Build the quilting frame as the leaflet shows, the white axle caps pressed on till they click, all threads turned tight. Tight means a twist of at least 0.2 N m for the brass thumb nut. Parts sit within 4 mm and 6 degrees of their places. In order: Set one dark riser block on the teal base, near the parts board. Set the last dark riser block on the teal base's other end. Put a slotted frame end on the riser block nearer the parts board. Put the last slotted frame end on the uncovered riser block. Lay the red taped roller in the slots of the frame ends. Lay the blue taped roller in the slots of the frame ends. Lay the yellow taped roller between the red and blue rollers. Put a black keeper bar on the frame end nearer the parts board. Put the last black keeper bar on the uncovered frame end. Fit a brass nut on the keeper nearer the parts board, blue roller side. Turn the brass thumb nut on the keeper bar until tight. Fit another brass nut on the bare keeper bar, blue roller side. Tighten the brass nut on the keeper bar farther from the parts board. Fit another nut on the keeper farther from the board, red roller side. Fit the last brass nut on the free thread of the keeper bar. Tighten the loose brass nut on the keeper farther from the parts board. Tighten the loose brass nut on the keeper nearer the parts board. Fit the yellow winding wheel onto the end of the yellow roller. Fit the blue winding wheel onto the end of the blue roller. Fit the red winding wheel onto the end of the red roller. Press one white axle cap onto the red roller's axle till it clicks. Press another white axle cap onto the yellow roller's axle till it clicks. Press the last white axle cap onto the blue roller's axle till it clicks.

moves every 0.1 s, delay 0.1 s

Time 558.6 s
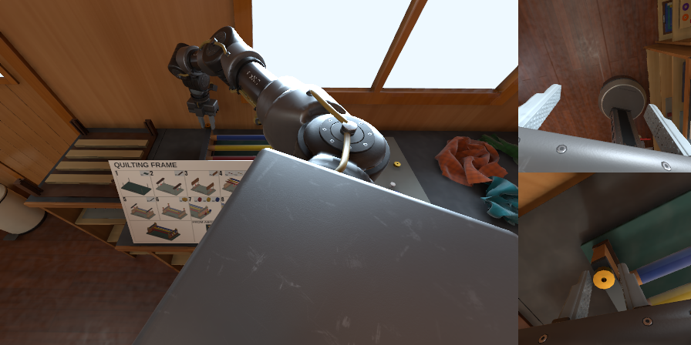C553 R444645422500600500600500497035e482555377 L353573209500600500544500590110e391496160 E436553

R500499500500443500500e500500500
R500499500500444500500e501499500
R500500500500443500500e501500500
R500500500500443500500e500500499
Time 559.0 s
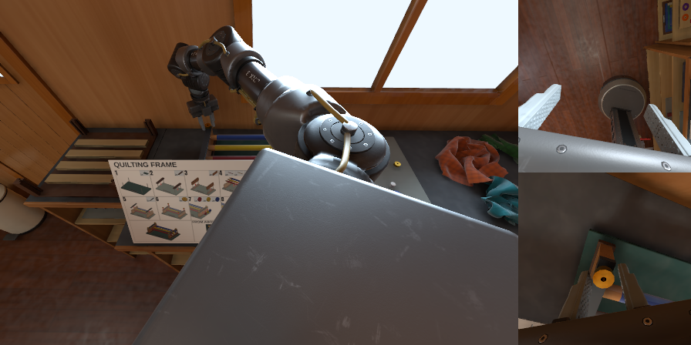C553 R444644422500600500580500561035e482554377 L353573209500600500544500590110e391495160 E436553

R500500500500443500500e500501499
R500500499500443500500e501500500
R501501499500443500500e502500502
R500499500500455500500
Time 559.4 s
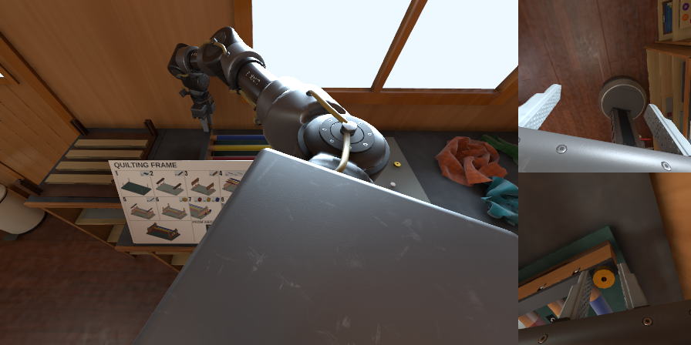C553 R444645422500600500513500599035e482555377 L353573209500600500544500590110e390495160 E436553

R500500500500475500500
R500499500
hold
hold
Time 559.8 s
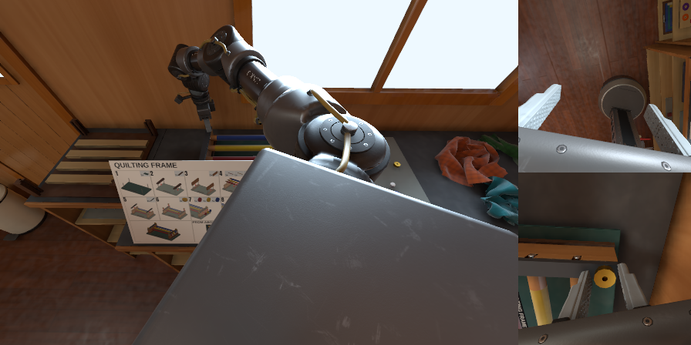C553 R444645422500600500472500596035e482554377 L353573209500600500544500590110e390495160 E436553

R500500500499500500465
hold
R500500500500500500500
hold
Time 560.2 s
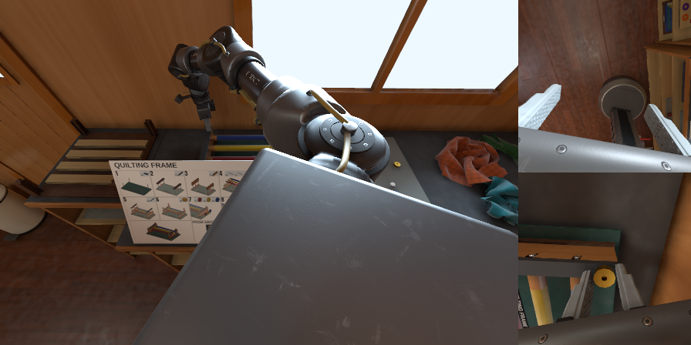C553 R444645422500600500472501596024e482554377 L353573209500600500544500590110e390495160 E436553

R500500500500504500500
R500500500500522500500
R500500500501542500500
R500500500501555500500
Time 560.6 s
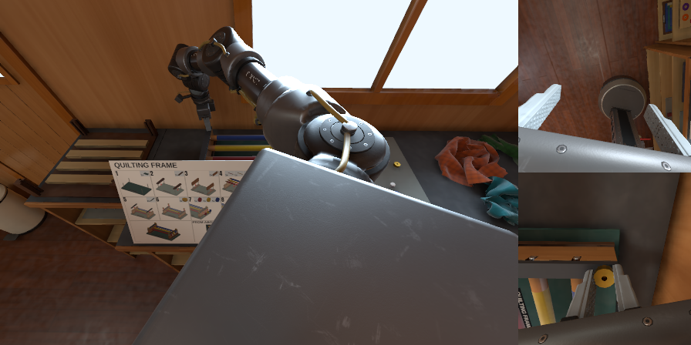C553 R444645422500600500482500598023e482555377 L353573209500600500544500590110e390495160 E436553

R500500500500558500500
R500500500500557500500
R500500501501557500500e498505498
R500500501501557500500e501500501
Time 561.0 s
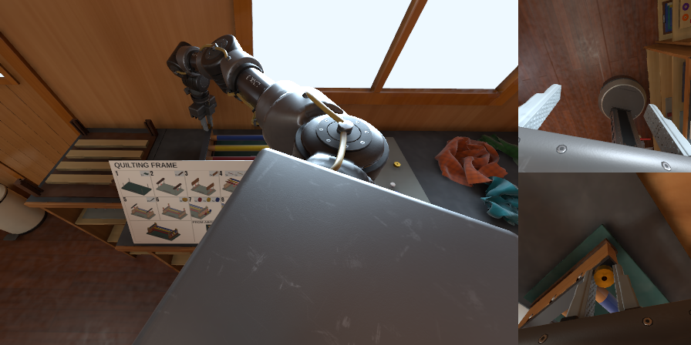C553 R444645422500600500556500583023e480558376 L353573209500600500544500590110e390495160 E436553

R500500501501557500500e502498502
R501500501501557500500e501500502
R501500501501557500500e501501501
R501500501500558500500e500500501
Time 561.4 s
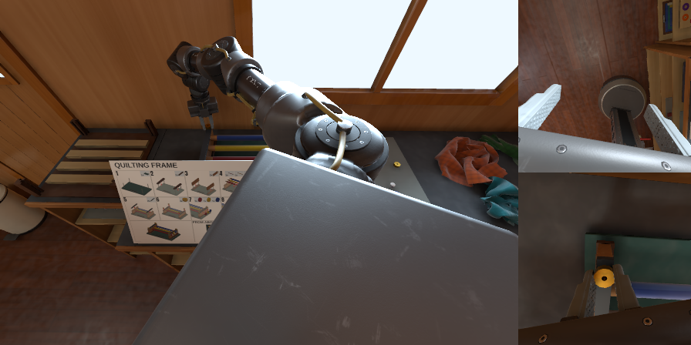C553 R444645422500600500598500520023e480559376 L353574209500600500544500590110e390496160 E436553

R501500501500558500500e500500501
R501500501500557500500e500500501
R502500501500557500500e500501501
R502499501500557499500e500498499
